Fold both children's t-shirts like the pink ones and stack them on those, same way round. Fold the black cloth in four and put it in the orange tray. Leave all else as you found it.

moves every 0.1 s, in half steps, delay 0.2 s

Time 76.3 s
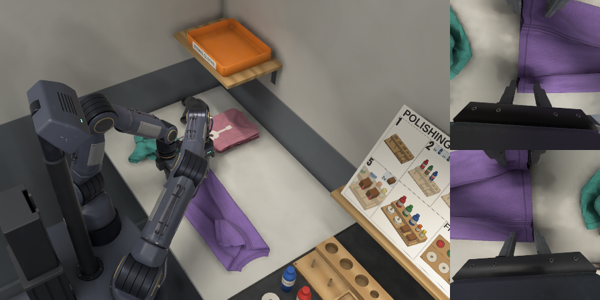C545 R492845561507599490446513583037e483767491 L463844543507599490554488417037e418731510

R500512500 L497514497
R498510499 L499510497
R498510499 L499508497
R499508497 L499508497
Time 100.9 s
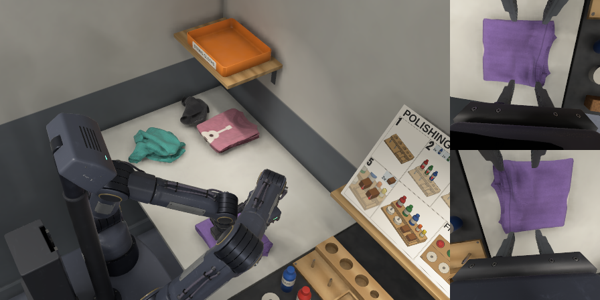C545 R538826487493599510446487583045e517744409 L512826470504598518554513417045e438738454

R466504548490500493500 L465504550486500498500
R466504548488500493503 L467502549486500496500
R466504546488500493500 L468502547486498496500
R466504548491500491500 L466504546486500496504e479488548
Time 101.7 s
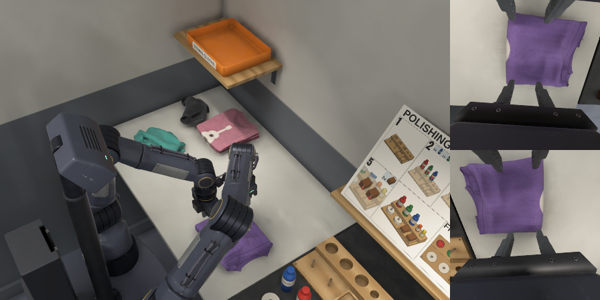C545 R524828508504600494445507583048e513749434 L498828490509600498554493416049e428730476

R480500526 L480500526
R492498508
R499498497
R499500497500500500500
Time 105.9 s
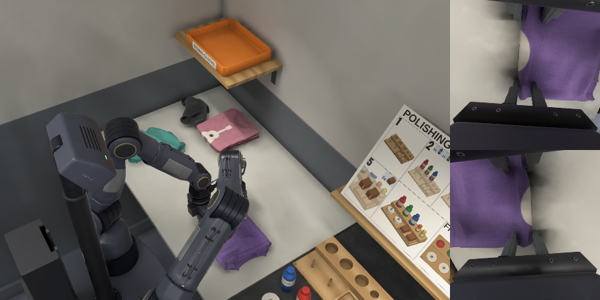C545 R520848514508599487446516583024e511759450 L494848497509599487554484418023e439732487

R505502493 L503502493
R503504493500500500495 L501504492501500503495
R503504493500500500495 L501506492501500503495
R503504493 L501506494
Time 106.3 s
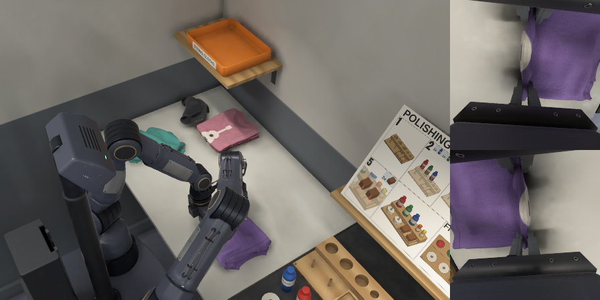C545 R521848513509599487446516582010e512758449 L495848496509599487554484418009e440732485

hold
R502504496
hold
hold
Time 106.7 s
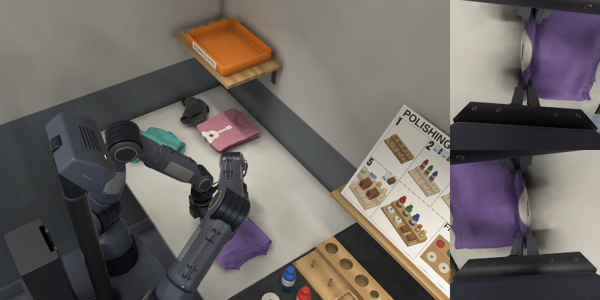C545 R521848512508599487446516582007e512758448 L496848495508599487555485418007e441733484

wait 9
R502494495 L500494496
R503482493502500501500 L501484492502502501500
R503472493 L502474490
R503468493504500502500 L502468490502500501500
R503464493 L503464493504500502500
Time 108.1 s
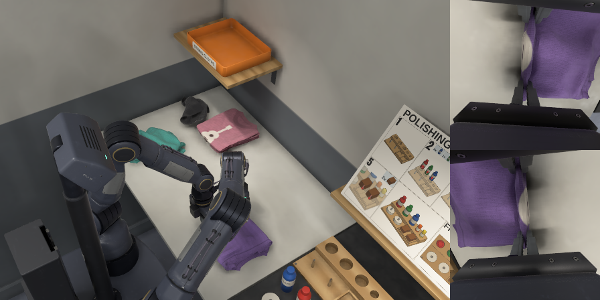C545 R522846511508599488446515583007e512757447 L496846494508599488554486417007e439732483

R504462491504500502500 L503464493503500503500
R504460491 L502462490
R505460489502500501500 L505458489502500501500
R507454488504500502500 L506454487504500502500
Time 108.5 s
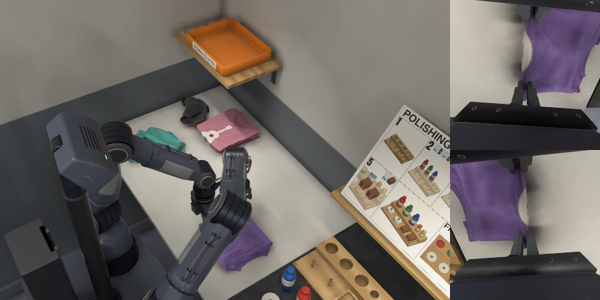C545 R523838510507599490445512583007e512754443 L497839493506599490554488417007e435731481

R508450486504500502500 L506452485504500502500
R508448486504500502500 L507450484503500503500
R506448485504500502500 L507448484503500503500
R509448484504500502500 L507446484504500502500e487498485
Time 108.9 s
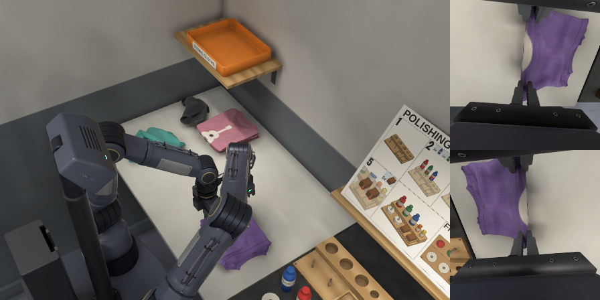C545 R525829507505600492445510583007e512750437 L499829490505600492555491417007e431730480

R508444486503500503500 L508446486504500502500
R506444487503500503500 L506446487504500502500
R505446489504500502500 L505446489503500503500
R503446493 L504444491503502503500
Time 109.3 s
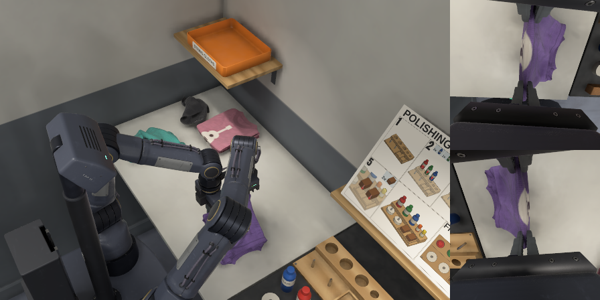C545 R527817504503600495445506583007e512747432 L501817487504600495555494417007e427729477

R502446495502500501500 L502446495504500502500
R501448498504500502500 L498450499504502502500
R500448500504502502500 L497450501
R502450501502504501500 L498450504501504503500
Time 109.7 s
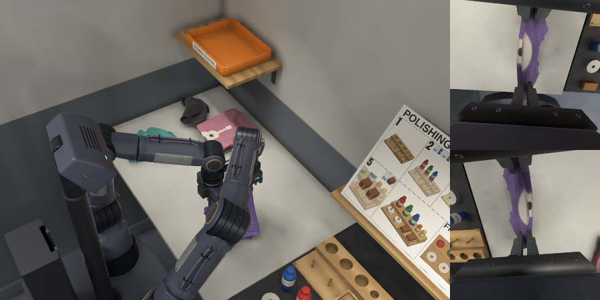C545 R528806503502600497445504584007e510745428 L502806486502600497555497416007e425729477

R503450503502506501500 L500448509503506503500
R503448503504508502500 L500448511504508502500
R503452503504508502500 L498454510502508501500e501500498
R501470503502506501500 L497472507502506501500e503502497
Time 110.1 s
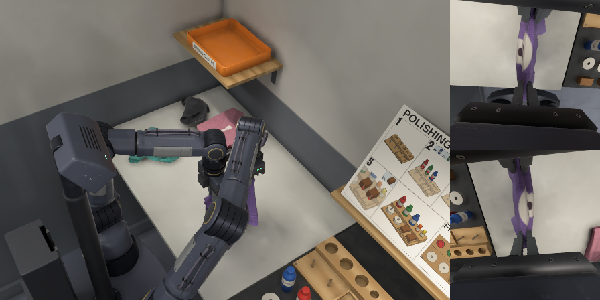C545 R528795504501600499448501585007e509744428 L502795488500600499552499414007e424729478

L497490501
hold
R498498499
hold
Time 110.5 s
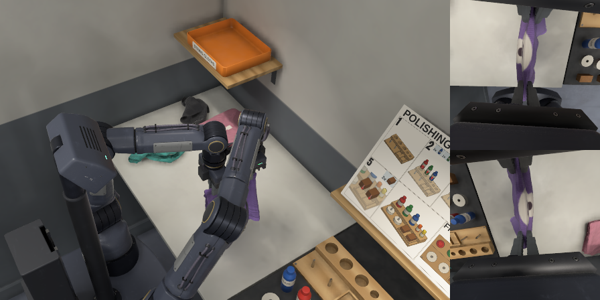C545 R529790504500600500451500587007e508744429 L502790489500600500549500413007e424729479

R498498499500500500500
hold
hold
hold
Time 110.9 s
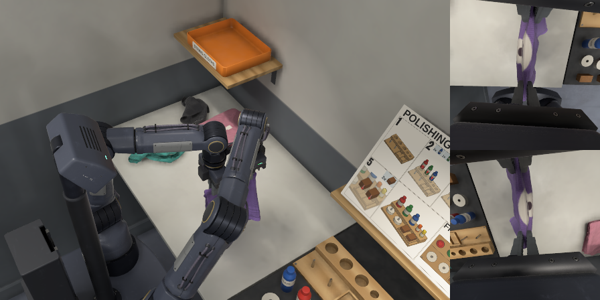C545 R529790504500600500451500587007e508744430 L502790489500600500549500413007e424729479

hold
hold
hold
hold
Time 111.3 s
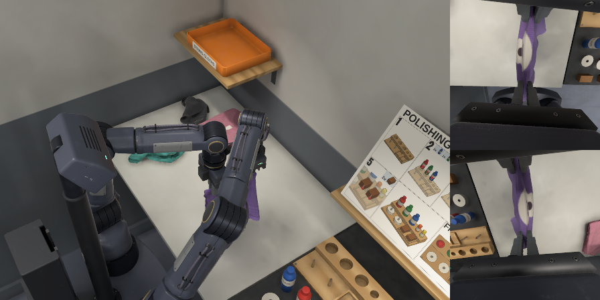C545 R529790504500600500451500587007e508744430 L502790489500600500549500413007e424729479

hold
hold
hold
hold
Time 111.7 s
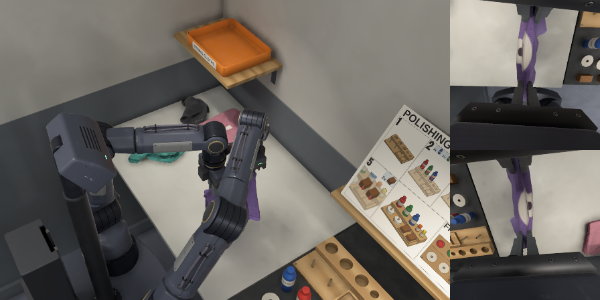C545 R529790504500600500451500587007e508744430 L502790489500600500549500413007e424729479

hold
R504494502504512502500 L499494513504512502500
R509490504509524504500 L498490525509524504500
R511490505511528505500 L497490531511528505500
R509490504514528504500 L499490532513528506500
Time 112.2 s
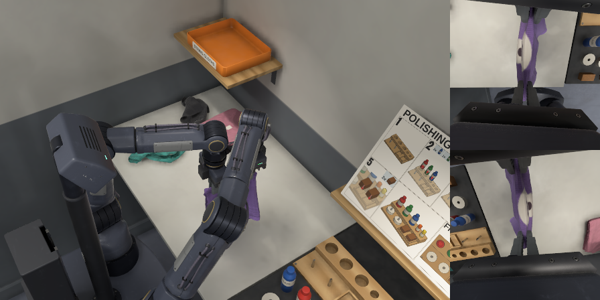C545 R529789505499600502456498590007e508744430 L502789491499600502544502410007e424729479

R509490504514528504500 L498490534513528506500
R507490503514526504500 L499490532514528504500
R508490506514526502500 L501490533514528502500
R506490507514526502500 L501490533514526502500
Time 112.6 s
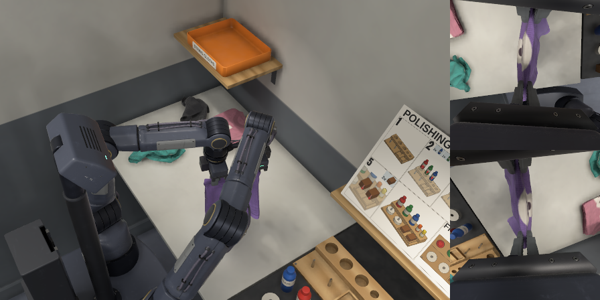C545 R532788506497599511476488596007e509743426 L502788498497599511524512404007e426729480

R504490506514528502500 L502490536514526502500
R506490507515526500500 L502492534515526500500
R504490506516526498500 L502492534517526501500
R503492508518526499500 L502492534518526499500
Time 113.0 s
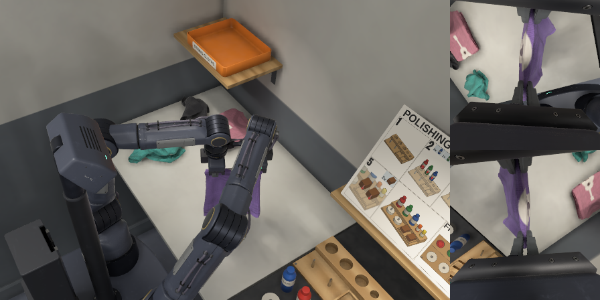C545 R533786507499598522495478597007e508741422 L503786505499598522505522403007e426729482

R503492508518524499500 L504492535516524498500
R503492508516524498500 L504492535516524498500
R502492510517524497500 L506492536519524497500
R500492511517524497500 L505494533517524497500
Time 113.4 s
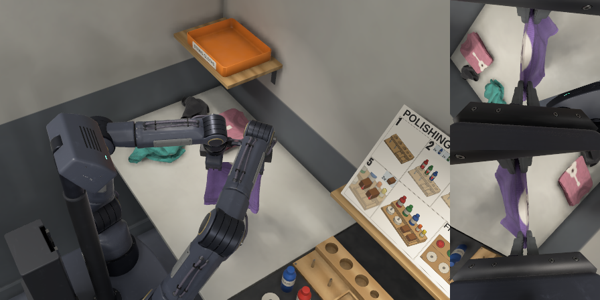C545 R534784509504594534512466593007e506739416 L504784513504594533488533407007e424729483

R500492511518524495500 L505494533518524495500e482498505
R500494511518522495500 L506494536518522495500
R500494511518522495500 L507492534518522495500
R500494511518522493500 L508494536518522493500
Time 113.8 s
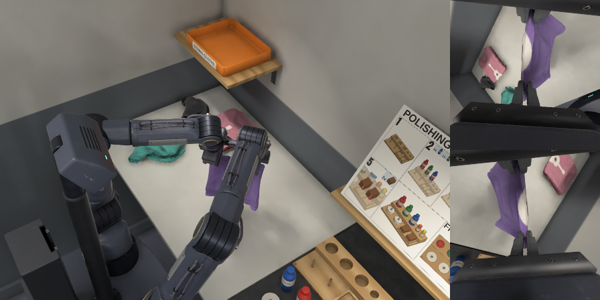C545 R535783511514589543526455585007e503737412 L506783520514589543473545415007e420728485

R499494513519522491500 L509494535519522491500
R498494514519522491500 L507494534519522491500
R498494514519522491500 L509494535519522491500
R497494516518520488500 L509494535518522488500
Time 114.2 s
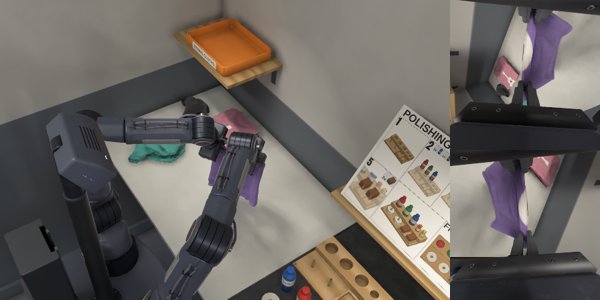C545 R535782514526582552536442573007e500734409 L508782528526582551464557427007e416728488

R498494514516520488500e472490505 L509494535518520488500
R498494514518520488500 L509494535519520487500
R497494516519520487500 L510494533519520487500
R497496516517520486500 L510494533517520486500
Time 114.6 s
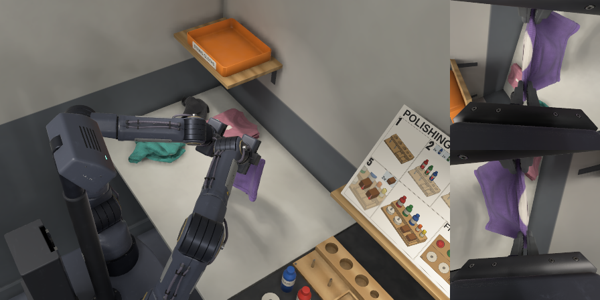C545 R535782518540572556541431559007e495733408 L510781536540572557458569441006e410728493

R496496518518520484500 L509496535518520484500
R496496518518520484500 L509496535518518484500
R496496520518520484500 L511496533519518482500
R496496520519520482500 L511494533517518481500
